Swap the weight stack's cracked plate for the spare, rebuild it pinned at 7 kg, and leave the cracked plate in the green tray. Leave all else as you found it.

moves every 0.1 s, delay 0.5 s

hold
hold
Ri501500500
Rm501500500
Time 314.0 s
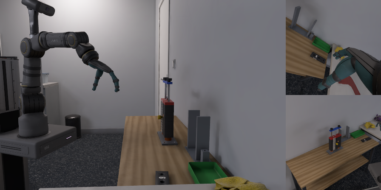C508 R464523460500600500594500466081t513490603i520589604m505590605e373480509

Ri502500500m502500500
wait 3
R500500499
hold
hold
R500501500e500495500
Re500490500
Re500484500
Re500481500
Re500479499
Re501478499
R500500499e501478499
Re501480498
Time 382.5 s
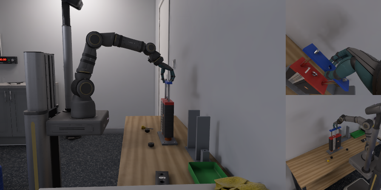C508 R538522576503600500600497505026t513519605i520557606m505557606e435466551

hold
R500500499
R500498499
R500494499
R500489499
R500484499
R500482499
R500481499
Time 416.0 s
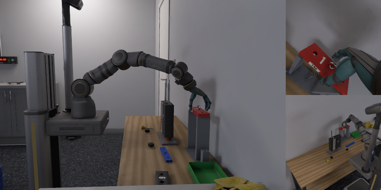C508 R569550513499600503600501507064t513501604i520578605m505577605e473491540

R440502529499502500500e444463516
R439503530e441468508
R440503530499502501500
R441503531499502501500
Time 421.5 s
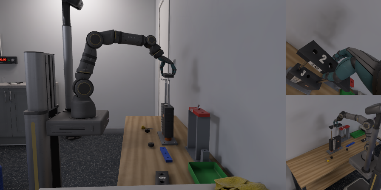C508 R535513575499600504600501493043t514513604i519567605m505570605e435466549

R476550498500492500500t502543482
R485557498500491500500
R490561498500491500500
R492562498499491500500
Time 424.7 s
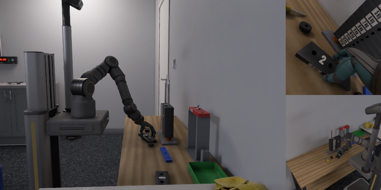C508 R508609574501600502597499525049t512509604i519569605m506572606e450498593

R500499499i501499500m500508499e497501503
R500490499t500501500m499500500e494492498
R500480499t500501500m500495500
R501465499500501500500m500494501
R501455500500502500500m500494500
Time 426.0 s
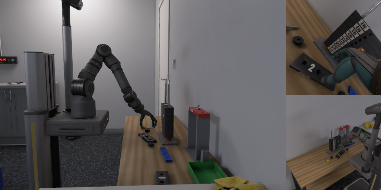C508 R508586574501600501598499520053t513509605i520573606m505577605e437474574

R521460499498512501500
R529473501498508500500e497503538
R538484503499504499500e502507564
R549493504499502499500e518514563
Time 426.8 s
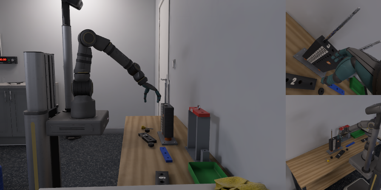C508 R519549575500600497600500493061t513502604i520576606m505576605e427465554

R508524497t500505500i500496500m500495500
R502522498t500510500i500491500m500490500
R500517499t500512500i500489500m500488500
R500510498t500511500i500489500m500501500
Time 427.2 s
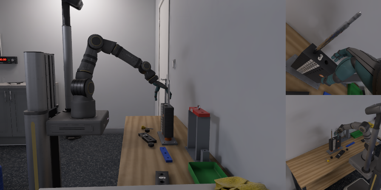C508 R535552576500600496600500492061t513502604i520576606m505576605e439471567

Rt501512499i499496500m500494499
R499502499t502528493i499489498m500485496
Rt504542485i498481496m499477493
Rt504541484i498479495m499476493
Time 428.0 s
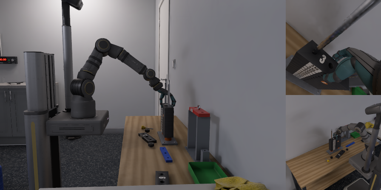C508 R537560575501600497600499492044t513512604i520568605m506571605e443474569

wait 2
R500486498504499501500
R501471497507499501500
R501457497507499500500
R500451498
R500449498
R500449499501500500500
R500450499
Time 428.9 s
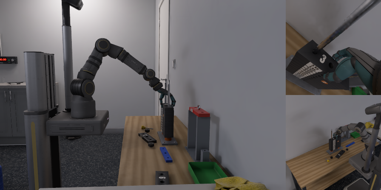C508 R537559575500600499600500493043t513513604i521567605m506571605e443472566

R500452499
R500453499
R500453499
R500454499
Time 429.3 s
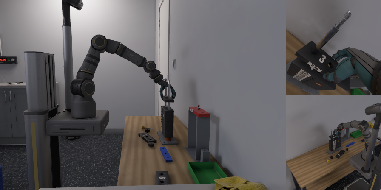C508 R537544575500600503600500494043t513513604i521567605m506571605e438469560

R500455499
R499463499
R499472499
R499483499
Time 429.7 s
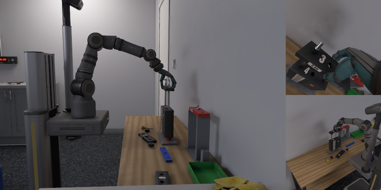C508 R537528575500600503600500494043t513513604i521567605m506571605e435467557

hold
hold
R500497499
hold
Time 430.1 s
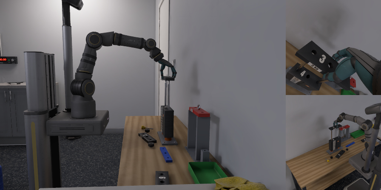C508 R537514575500600504600500493043t513513604i521567605m506571605e434467555

R498497499
R489497499
R478498499
R463501499
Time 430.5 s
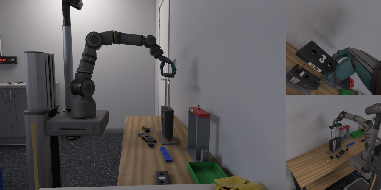C508 R537512575500600504600500493043t513513604i521567605m506571605e434467555

R453506498500499500500
R454518498500497500500
R462532498500495500500
R474546499499494500500
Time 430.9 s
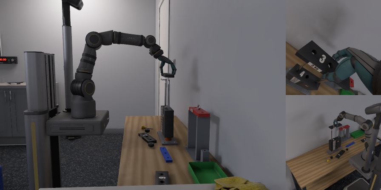C508 R534513575500600504600500493043t513513604i521567605m506571605e432466552

R484555499499493500500e498501492
R489559499499492500500
R491560498500492500500
R491560498500493500500
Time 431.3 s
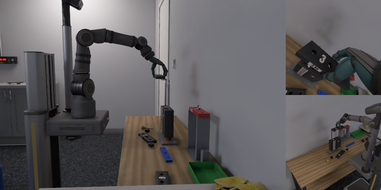C508 R521517575500600503600500495043t513513604i521567605m506571605e422464538

R491559498500494500500
R492559497500495499500
R492560497500495499500
R492561498500495500500
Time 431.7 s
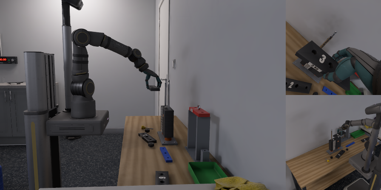C508 R515537575501600502600499504043t513513604i521567605m506571605e423464537

R491560499500496500500
R492558499499497499500e520536585
R493557497499497499500e522546580
R495555497e523552567
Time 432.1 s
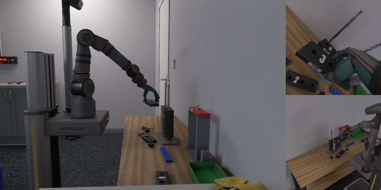C508 R512559574501600502599499512043t513513604i521567605m506571605e429465549

R496552497e523552549
R498541498e518543533
R499532499t503534489i498482496m499479494e514532521
R499521499t501512498i499494499m500493499
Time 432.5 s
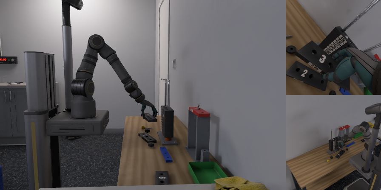C508 R509582574501600501599499517043t513513604i521567605m506571605e437475577

R499514499t500499500i500501500m500501500
Ri500501500
R500501499500499500500t499500500i500502500m500502500
R500501499500499500500t500499500i500502500m500502500
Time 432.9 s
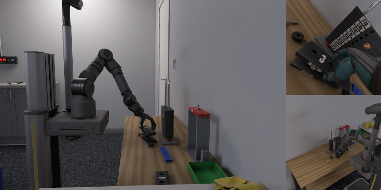C508 R508600573501600501598499518043t513513604i521567605m506571605e444492592

Rt500495499i500505500m500505500
Rt499488499i500511500m500510500
Rt499491500i500508500m500507500
Rt500496500i499502500m500502500
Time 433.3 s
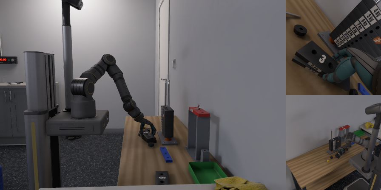C508 R508605573501600501598499518048t514510605i521569605m506572605e446495593

R501500500t500501501m500498500
Rt500502500m500496500
Ri500499500
Rt500501500
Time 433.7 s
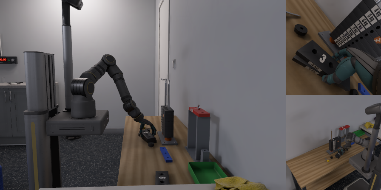C508 R507605573501600501598498519064t513502604i521577606m506580605e446495593

hold
hold
R501490499
R501478499
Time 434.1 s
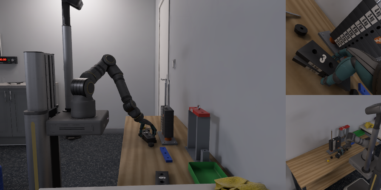C508 R508605574501600501598499519063t513502604i520577606m506577605e446495593

R501463500500501500500
R501452500500502500500
R503443501500504500500e472449453
R504439501499506500500e468450442
R505437501499508500500e467456435
R505436501498510501500e469465433
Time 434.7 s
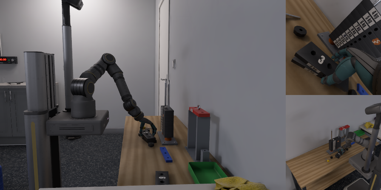C508 R508601574501600501598498519062t513502604i520577606m506577605e444489590

R507437501498513501500e475476437
R511442501498514502500
R522454500498513501500
R533468501498509501500
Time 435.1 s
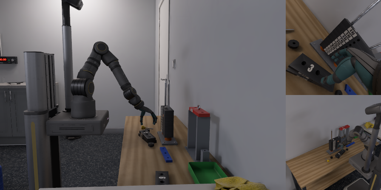C508 R509578574502600500599498512062t513502604i520577606m506577605e433471571

R545483503498505500500
R554496504
R554506502500501500500
R546512501
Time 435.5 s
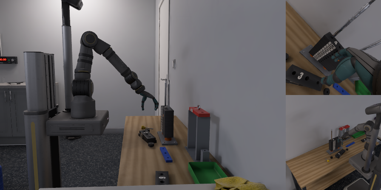C508 R512560575501600498600499499062t513502604i520577606m506577605e427465552

R530518499501500500500
R516523497t500502500m500498500
R506524496t500507500i500494500m500493500
R501521497t500512500i500489500m500488500
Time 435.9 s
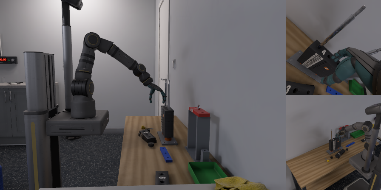C508 R527553576500600496600499492062t513502604i520577606m506577605e436469564

R500514499t500512500i500489500m500488500
Rt500499500i500489500m500497500
Rt500504500i500500499m499497499
Rt502523496i499493499m499489497
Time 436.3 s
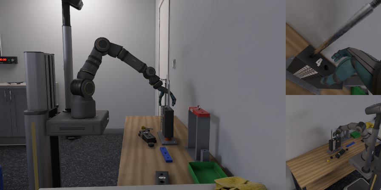C508 R538560576500600496600500492061t513503605i520577606m506576605e444474568

Rt504540489i498485497m499482495
Rt505545484i498480496m499478493
Rt505543484m499477493
Rt505545482i498477494m499474491
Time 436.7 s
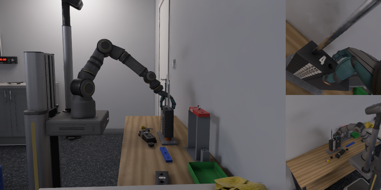C508 R538564575500600497600499492048t512507605i520566606m506569605e446475569

hold
hold
hold
R500486498504499501500
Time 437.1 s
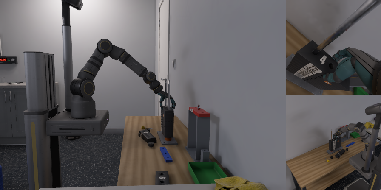C508 R538564575501600497600499493043t512512605i520565605m506569605e446475569

R500472497507499501500
R501458497507499500500
R500451497
R500448498
R500449498
R500450499
R500452499
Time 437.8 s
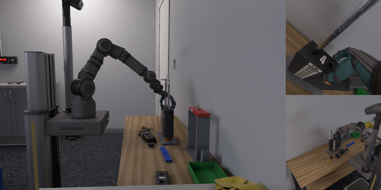C508 R538560575500600501600500493043t513512605i519566605m505569605e444472563

R500453499
R500452499
R500453499
R500453499
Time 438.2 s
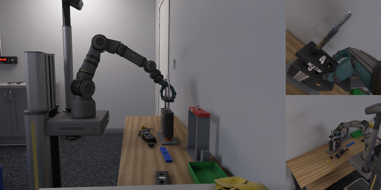C508 R538544575500600503600500494043t513512605i520566605m505569605e439469558

R500455499
R500457498
R499469498
hold
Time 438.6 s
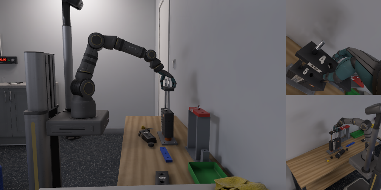C508 R538529575500600503600500494043t513512605i520566605m505569605e436467555

hold
R500496499
Rt502544482
R498497499
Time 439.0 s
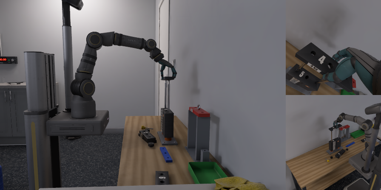C508 R538514575500600503600500494043t514512605i519566605m505569605e435467554

R489497499
R476498499
R459501498
R449507498500499500500
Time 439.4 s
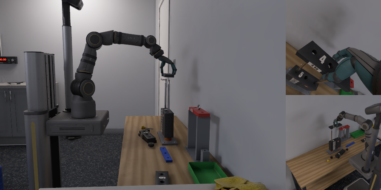C508 R538512575500600503600500494043t513512605i519566605m505569605e435467554

R452522498500496500500
R463537499500494500500
R476552499500492501500
R485559499500491501500
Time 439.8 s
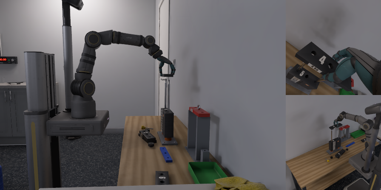C508 R533513575500600503600500494043t512512604i519566605m505569605e429465549

R489563498500490500500
R490564497501491500500
R490564498501492500500
R491563498500493500500
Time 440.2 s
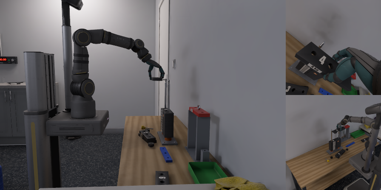C508 R518523575501600503600499498043t512512604i519566605m505569605e421464538

R491563498500494500500
R491563498500494500500
R491563498500495500500e538513536
R491563497500496500500e544518535
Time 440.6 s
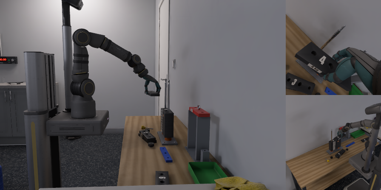C508 R514546575500600503600500510043t511512604i519566605m505569605e424464542

R493562497501497500500e547525535
R495558498e545531534
R497547499501499500500e537530528
R498536499t504535489i499483497m500480495e527525521
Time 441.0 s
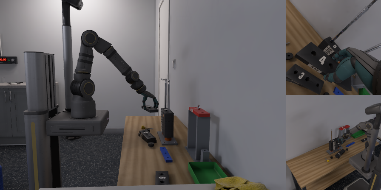C508 R510572574500600503598500518043t511512604i519566605m505569605e434466554

R500524499t501513498i500494499m500493499e518518513
R499515499t500499500i500501500m499500500e511512508
R500506500t500499500m499501500e505506504
Rt500499500i500502500m500502500e501501501
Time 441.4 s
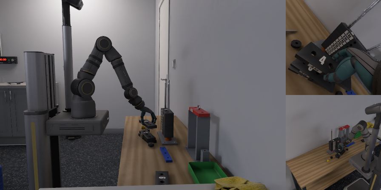C508 R508592574499600504598500521043t511512604i519566605m505569605e450476566

R500501499i500502500m500502500
Rt500496500i500506500m500505500
Rt501490499i500511500m500510500
Rt501492500i500508500m500507500
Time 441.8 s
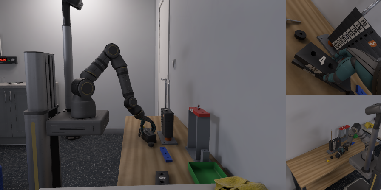C508 R508601574500600504598499521047t511509604i520567605m505570605e456481570

Rt501497500i500503500m500502500
R500495499t501501500m500498500
R500485499m500497500
R500471500
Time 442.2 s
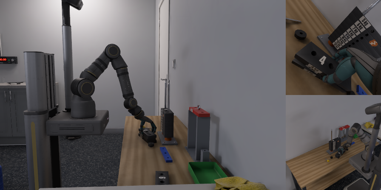C508 R508601574500600504598499521059t511504604i520574605m505577605e456481570

R501456500499502500500t500501500
R502448500499504500500
R503449500498506500500
R504454501498507500500
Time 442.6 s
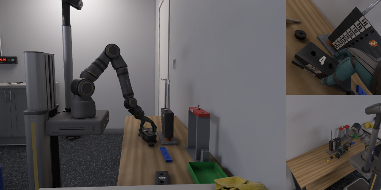C508 R508598574500600504598500521063t513501604i520577605m505578605e455480569

R504460501498507500500
R503464502499508500500
R503468501499509500500
R504469502498509500500
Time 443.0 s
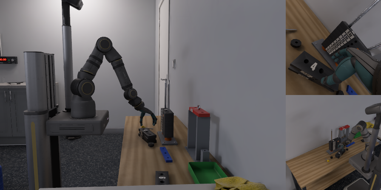C508 R508583574500600502598499517062t513502604i520577605m505577605e442470561

R505470502498509500500
R513470502497509500500
R525471502498510499500
R540479502498508499500
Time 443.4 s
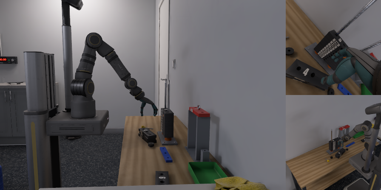C508 R509570574500600501600500508062t513502604i520577605m505577605e430467561

R552490502
R556501502499502500500
R552507501
R539514500
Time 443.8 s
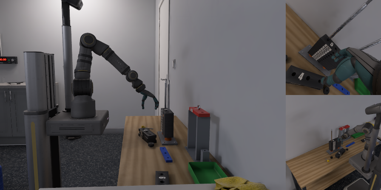C508 R513560575500600498600500496062t513502604i520577605m505577605e423468566

R524521498
R511525497t500507500i500495500m500495500
R504524498t500513500i500489500m500489500
R501517498t500513500i500489500m500488500
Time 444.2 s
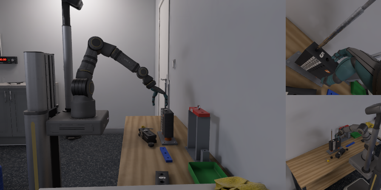C508 R531558576500600496600500492062t513502604i520577605m505577605e437473572

R500510499501500500500t500512500i500489500m500498500
Rt501509500i500498500m500497499
Rt502526495i499491499m500487497
Rt504540486i498482496m499479494
